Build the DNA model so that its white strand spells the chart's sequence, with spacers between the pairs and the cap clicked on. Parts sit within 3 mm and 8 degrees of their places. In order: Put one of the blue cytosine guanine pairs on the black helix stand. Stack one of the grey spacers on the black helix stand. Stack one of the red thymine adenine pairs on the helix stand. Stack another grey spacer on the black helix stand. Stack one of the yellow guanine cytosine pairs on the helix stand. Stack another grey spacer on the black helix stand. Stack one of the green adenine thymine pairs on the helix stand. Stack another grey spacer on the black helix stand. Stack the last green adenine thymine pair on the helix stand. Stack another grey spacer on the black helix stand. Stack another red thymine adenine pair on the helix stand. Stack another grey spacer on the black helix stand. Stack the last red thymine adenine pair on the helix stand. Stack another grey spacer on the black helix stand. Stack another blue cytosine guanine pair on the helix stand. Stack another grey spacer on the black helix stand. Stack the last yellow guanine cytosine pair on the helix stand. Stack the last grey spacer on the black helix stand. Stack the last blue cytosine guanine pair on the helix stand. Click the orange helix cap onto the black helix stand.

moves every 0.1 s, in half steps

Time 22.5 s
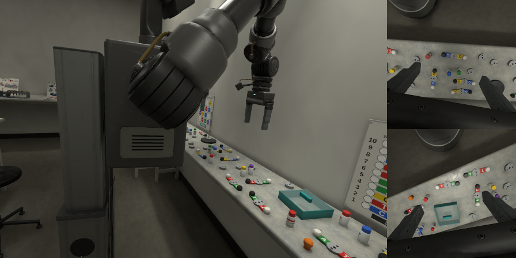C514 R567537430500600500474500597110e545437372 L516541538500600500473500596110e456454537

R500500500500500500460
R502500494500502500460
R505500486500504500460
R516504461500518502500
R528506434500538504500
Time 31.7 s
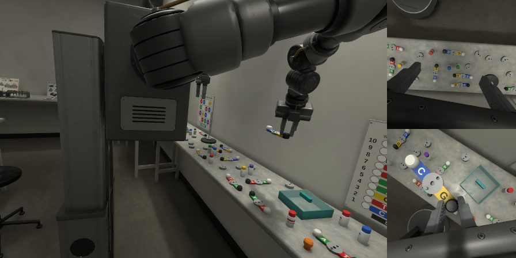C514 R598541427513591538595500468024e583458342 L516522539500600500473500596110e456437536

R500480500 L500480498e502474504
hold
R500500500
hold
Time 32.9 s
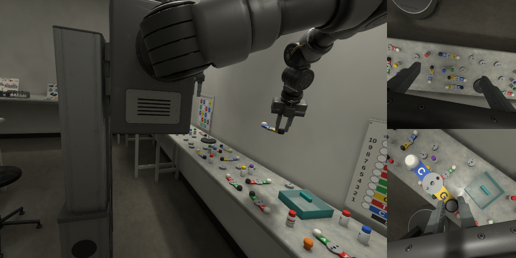C514 R595540436511591539597500474024e585455349 L506521542500600500467500594110e448434536

R498498502 B500500542
B500500548
R498500502 L498498500 B500500555
B500500561
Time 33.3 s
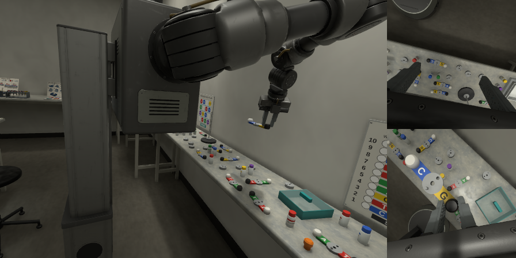C514 R587540455505591540599500489024e590455367 L483521547500600500454500589110e428434533

B500500566
B500500571
R498498500 B500500574
L498500498 B500500578
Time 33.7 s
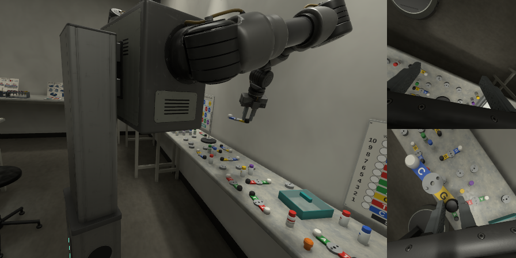C514 R570540481496592540600500509024e592455394 L449521548500600499436500577110e399434524

B500500580
B500500584
B500500586
B500500587
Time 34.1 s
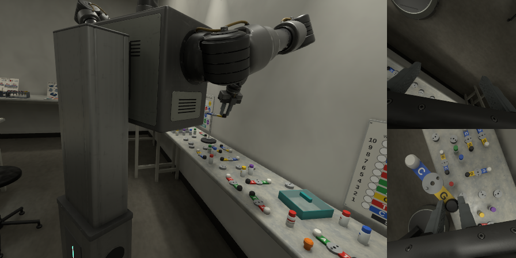C514 R545540505487592538594500534024e587455425 L411521541500600499419500559110e369434505

B500500587
B500500587
R500498498 L500498498 B500500587
B500500585
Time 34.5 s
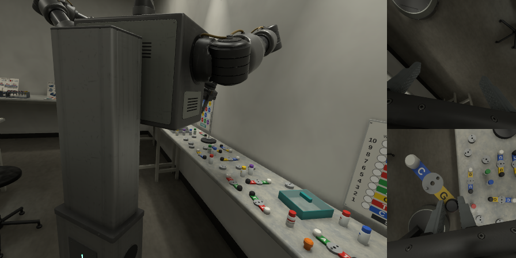C514 R513540522478592533583500556024e574455456 L374521524500600499407500537110e343434478

B500500582
B500500580
B500500577
B500500574
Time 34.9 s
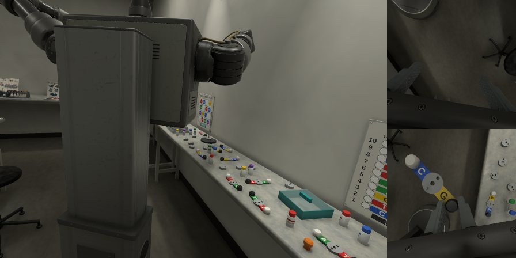C514 R481540531470592527567500574024e555454481 L346521500500600500401500514110e325434448

B500500569
B500500564
R502500500 B500500559
B500500553
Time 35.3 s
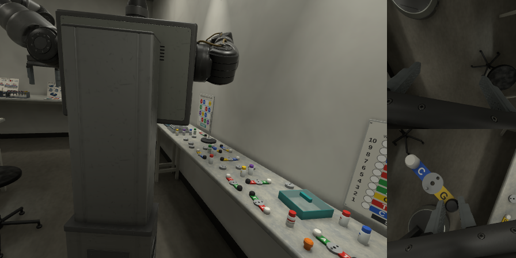C514 R455540533466592522553500585024e536454498 L328521477500600500400500496110e317434421

R504500500 L502500502 B500500546
B500500539
L504498502 B500500533
B500500525
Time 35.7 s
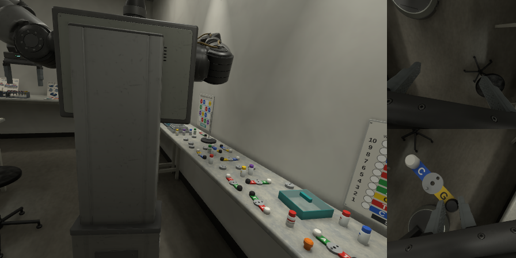C514 R440540531464592518543500590024e523455506 L319521463500600500401500485110e314434404

B500500519
L502500502 B500500511
R504500500 B501500504
B505500500
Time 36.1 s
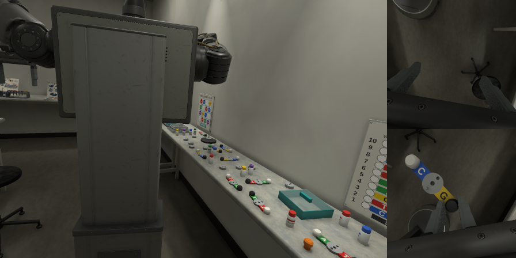C514 R436540531463591517541500591024e519455509 L317521459500600500402500482110e314434399

B512500499
R500500504 B520500500
B528500500
B536500500
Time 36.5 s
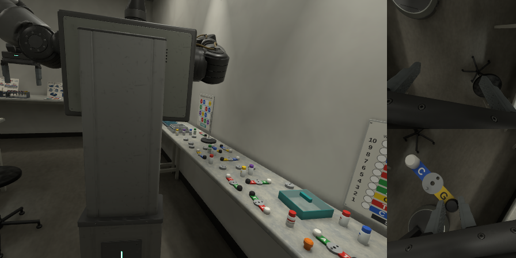C514 R435539539463591517541499591024e518455516 L316521468500600500402500482110e313434407

B544500499
B549500500
B555500500
L500500504 B559500500
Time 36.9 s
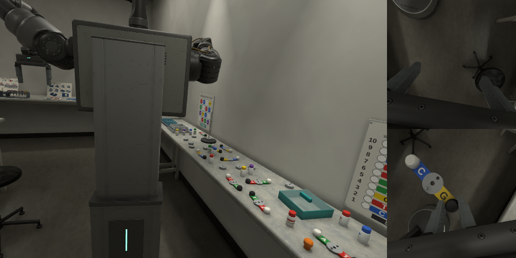C514 R431540561463591517541500591024e514455536 L312521489500600500402500482110e309434426

B565500500
B569500500
B571500500
B573500499
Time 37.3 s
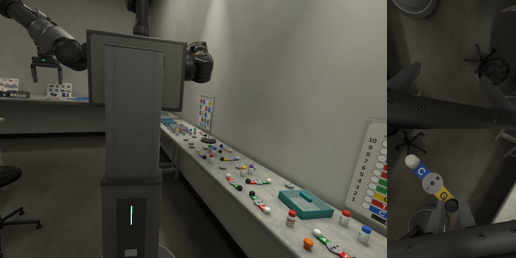C514 R426540590463591517541500591024e509455564 L307521518500600500402500482110e304434455

B573500500
B574500500
B574500500
B572500500
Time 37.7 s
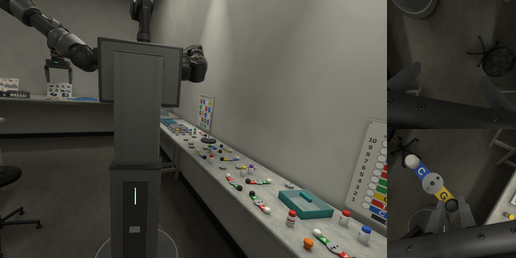C514 R420540620463591517541500591024e504455594 L302521548500600500402500482110e299434485

B570500500
B566500500
B562500500
B557500500
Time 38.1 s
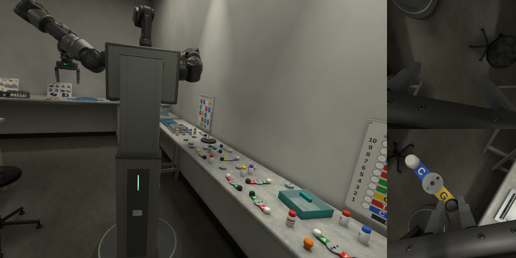C514 R415540647463592517541500591024e499455622 L297521576500600499402500482110e294434513

B551500500
B545500500
B539500500
B531500500
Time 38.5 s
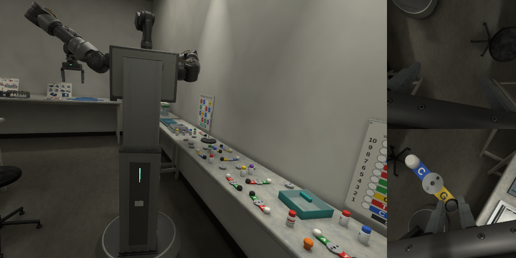C514 R412540665463592516541500591024e495455641 L293521594500600499402500482110e290434532

B523500500
B516500500
hold
B502500497
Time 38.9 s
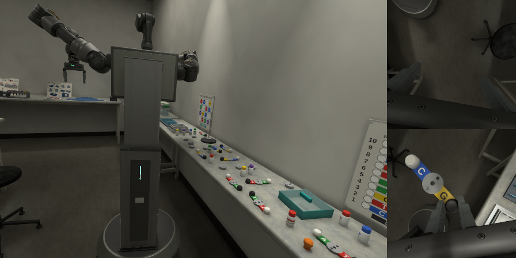C514 R411540671463592516541500591024e494455648 L292521599500600499402500482110e289434539

B500500490
B500500481
B500500471
R504502504 L504500506 B500500462
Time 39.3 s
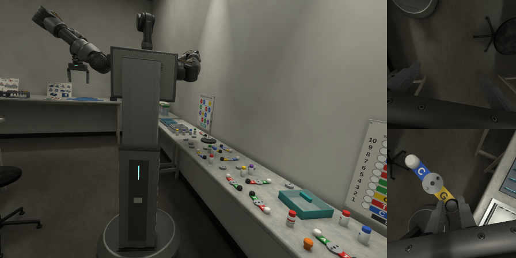C514 R420540671464592519546499589024e500454645 L297521607500600500401500488110e290434546

B500500454
R504500500500500502500 L504498502 B500500447
R504498498 B500500440
L502498500 B500500434
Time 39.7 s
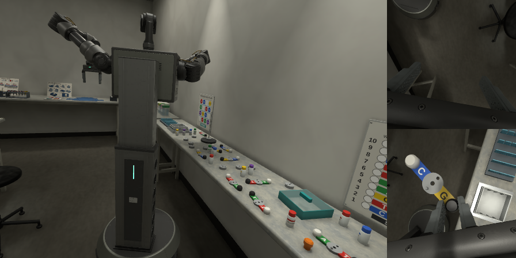C514 R443540672467591525560500580024e517455634 L311521629500600500400500504110e294434568

B500500429
B500500423
B500500420
R504500500 B500500417
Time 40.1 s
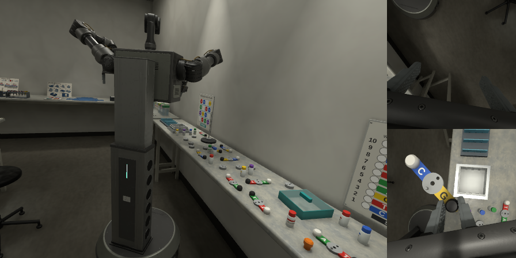C514 R475540667474591531576500565024e538455614 L337521655500600499404500527110e306434598

L502498498 B500500415
B500500415
B500500415
B500500415
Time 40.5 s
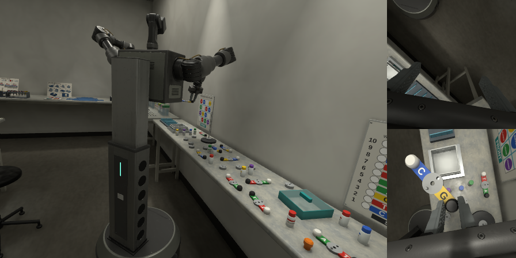C514 R508540653482591537590500544024e556455586 L371521675500600499413500550110e327433628

B500500418
B500500423
R498498498 B500500426
B500500432
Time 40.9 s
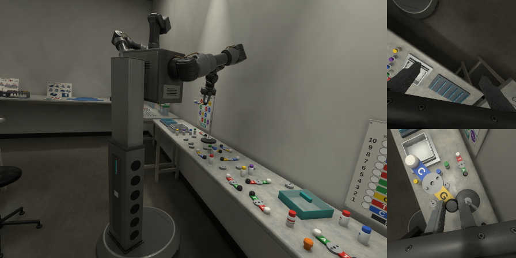C514 R533540633491591540597500523024e565455557 L405521685500600499426500568110e352433650

B500500438
B500500444
L498500500 B500500452
R498498502 B500500460
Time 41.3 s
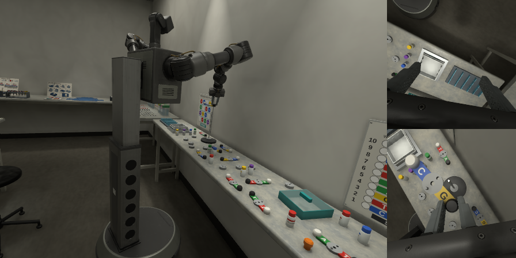C514 R548540617497591541600500507024e568455535 L429521688500600500438500578110e373433662

L496500500 B500500469
B500500477
L496500500 B500500487
R496500502 L496500500
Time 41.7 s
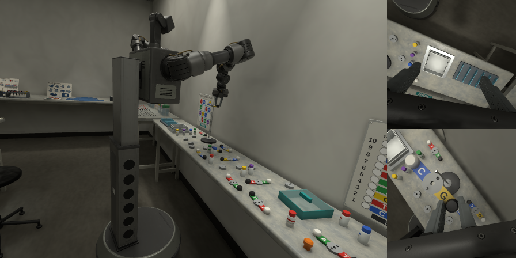C514 R553540610500591541600500501024e567455525 L438521688500600500443500582110e383434666

hold
hold
hold
hold
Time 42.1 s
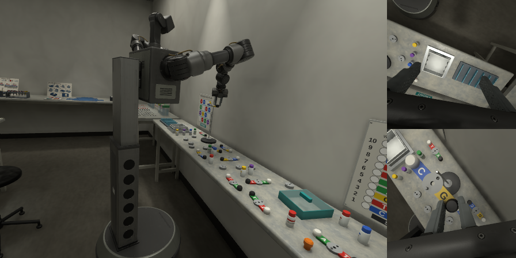C514 R552540611500591541600500501024e567455525 L438521688500600500443500582110e382434666

hold
R494506504500502500500
R487514511500504500500
R473526522500510500500
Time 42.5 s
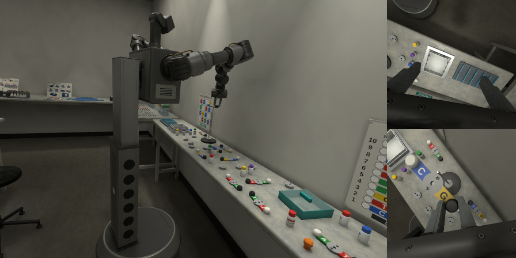C514 R551541612500591541600500500024e567456527 L438521688500600500443500582110e382434666

R466536530500516500500
R462538530500518500500
R467532526500514500500
R477522519500510500500
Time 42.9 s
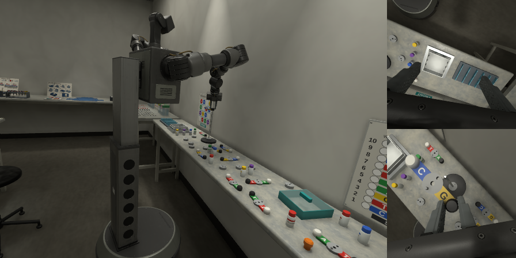C514 R544548617504591540599500489024e563460536 L438521689500600500443500582110e382434666

R487514511
R494506504
R498502500
hold
hold
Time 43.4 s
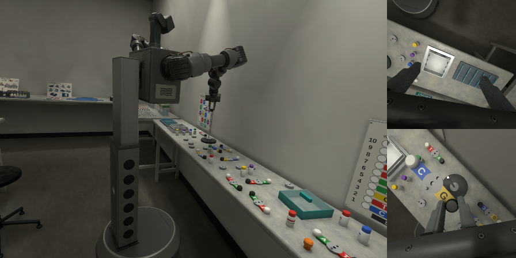C514 R543550618505591540599500488024e562461538 L438521688500600500443500582110e382434666

R508500500502500500500
R516500501
R528502502502502500500
R532504504502502500500
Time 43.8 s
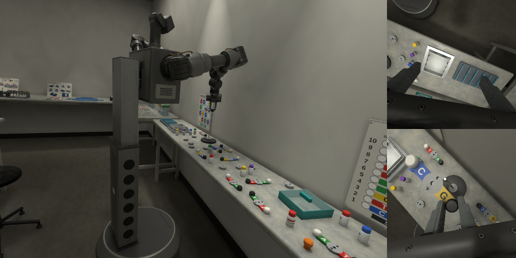C514 R546550619505591541599500488024e563462537 L438521688500600500443500582110e382434666

R532506504
R524506505502502500500
R514508503
R504510500
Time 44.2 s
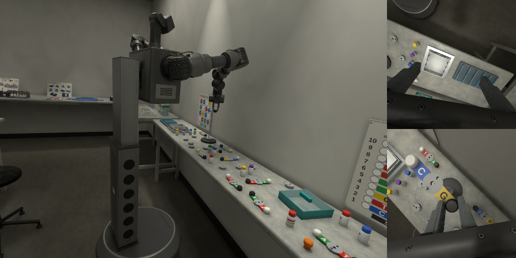C514 R551551620506591542599500486024e564464536 L438521688500600500443500582110e382434666

R500510498
R500506498
R500506500
R500506500
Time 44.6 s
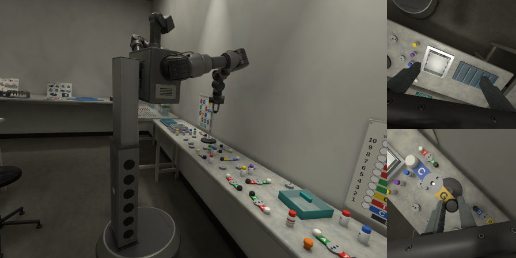C514 R551553619506591542599500486024e565465536 L438521688500600500443500582110e382434666

R500508500
R500508500
hold
hold
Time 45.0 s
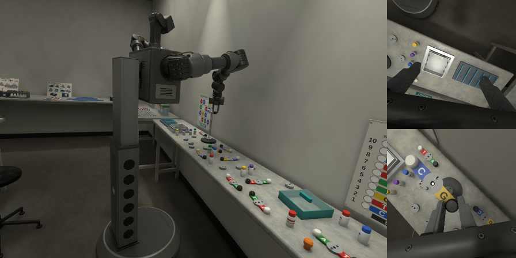C514 R551554620506591542599500486024e565466537 L438521688500600500443500582110e382434666

hold
R500510500
R500522500
R500544500
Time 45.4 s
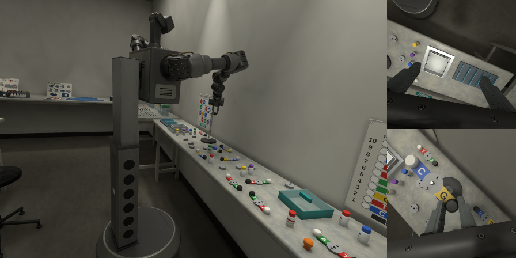C514 R551557619506591542599500486024e565467537 L438521688500600500443500582110e382434666

R500564500
R500590500e501558514
R500608500
R500618500
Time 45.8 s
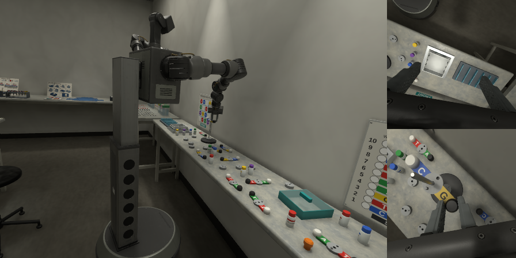C514 R551575620506591542599500486024e565478540 L438521688500600500443500582110e382434666

R500618500
R500618500
R500612500
R500596500
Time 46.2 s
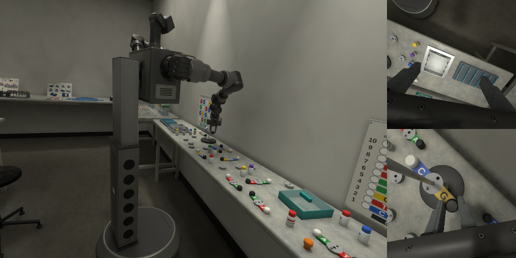C514 R551597620506591542599500486024e563495542 L438521688500600500443500582110e382434666

R500576500
R500550500
R500532500
R500518500
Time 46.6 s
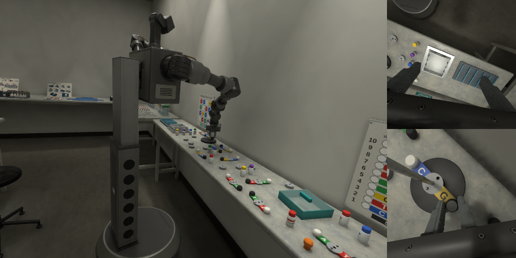C514 R551606620506591542599500486024e561504543 L438521688500600500443500582110e382434666

R500512500
R500510500
R500508500
hold
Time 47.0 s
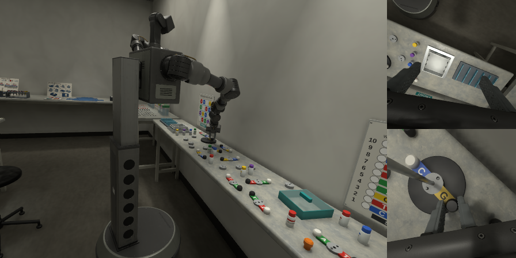C514 R551608620506591542599500486024e561506543 L438521688500600500443500582110e382434666

hold
R500500500500500500515 L512504501500504500460
R500498498 L526510503500512502460
R500488494 L544516504498532504460
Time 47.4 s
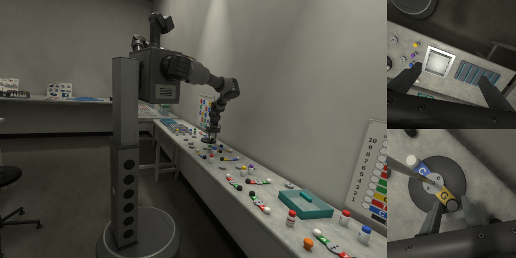C514 R551608619506591542599500486039e561506543 L441522689499600500447500585099e385433667

R501476486e512472493 L554520503496554506460
R501464474 L558520503496572506466
R504462458 L552518501498578508500
R512474425 L548516501500580508500
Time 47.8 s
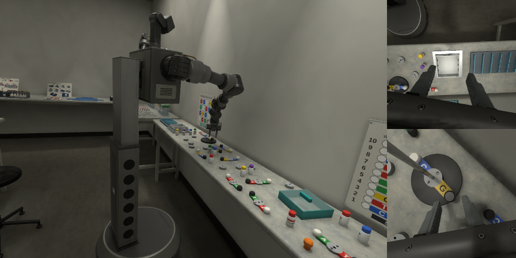C514 R551601614506591542599500486039e564500540 L451526690493600499490500599058e400430669

R522490395500500500519 L548516501500582508500e574496504
R529504374502502500500e558502389 L550516503502582508500e565512512
R533508374504506500500e553520373 L550518503503582510500e557524519
R533512376506518500500e544534361 L552518505504582508500e553524517
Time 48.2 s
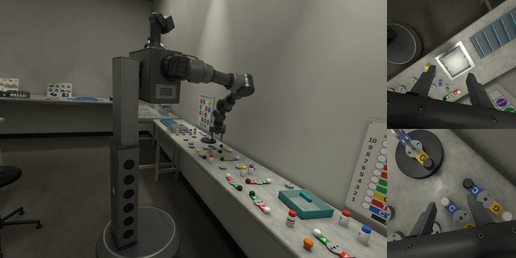C514 R557602591507590543599500484058e574499521 L461529690488599505543500590058e413431671

R535512378508528500500 L550520507504582508500e551526515
R535512376512536497500 L553520509506582506500e549520509
R535512376514538495500e512538353 L554520507508580506500e545524510
R537512374514542495500e497546342 L556520507508582506500e542518506
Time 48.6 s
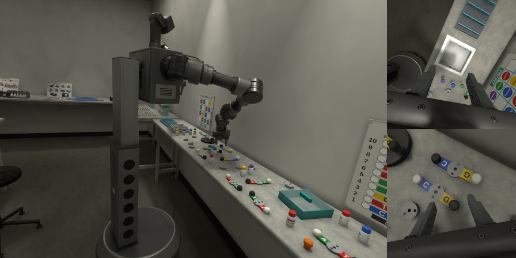C514 R563604568520586547592500461058e579505494 L471533692490598515583500556058e423435673

R541508374512542493500 L556520507508582504500e535522508
R541506374512544491500 L559520509510582501500e527522509
R537506376514544491500 L559520509510580501500e523522509
R537506374514546491500 L561522511510582499500
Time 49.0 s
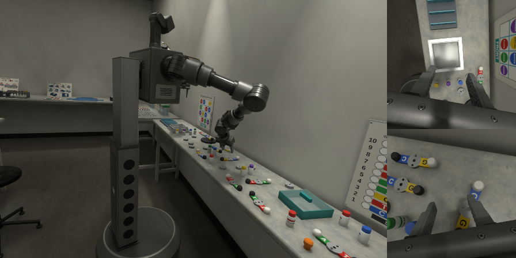C514 R571605543537581546577500436058e576512466 L482537693498597524600501505058e429440674

R537504374513544489500e447530371 L561520509510582499500
R537506372509542487500e441530379 L562520507510582497500
R535508374507536490500 L562520505510582495500
R528508392506524492500 L562520505508580494500
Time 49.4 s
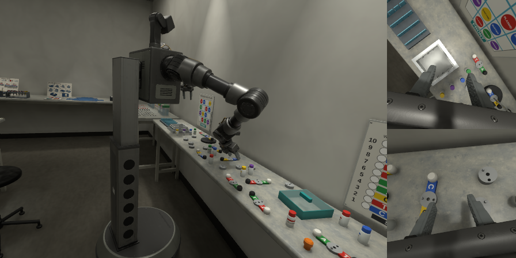C514 R577606519553576538558500419058e566516443 L494541694514595527588500453058e432442675

R521508415504514496500 L560522507508582494500
R513508443 L560522507508582494500
R510506465 L560522505508582492500
R503504484 L562520501506580492500
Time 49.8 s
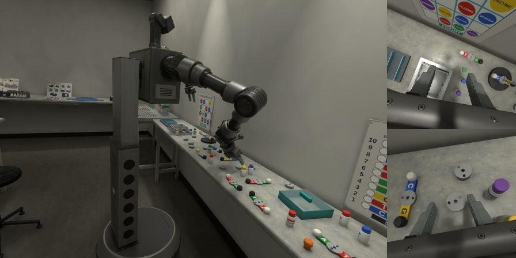C514 R580608509556575537555500416058e561515435 L506545695531593519552500414058e432446677

L564520498504576492500
L566520498502564492500
L564520500502552494500
L552514501500532496500
